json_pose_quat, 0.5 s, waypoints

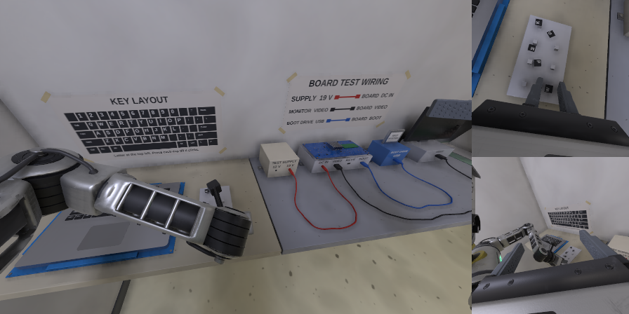R 228 -251 383, 62 79 -7, 78 -62 -11, 110. L 385 -22 34, 59 0 -81, 0 -100 0, 30. Base. Camera 127 -13 436, 81 -12 -57, -15 -99 0
{"right": {"position": [0.228, -0.251, 0.383], "rotation": [0.333, -0.675, -0.282, -0.595], "gripper": 0.110}, "left": {"position": [0.385, -0.022, 0.034], "rotation": [0.000, 0.951, 0.001, 0.310], "gripper": 0.030}, "base": [0.000, 0.000, 0.000]}

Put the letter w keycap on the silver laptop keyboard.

{"left": {"position": [0.385, -0.022, 0.031], "rotation": [0.002, 0.951, -0.004, 0.310], "gripper": 0.013}}
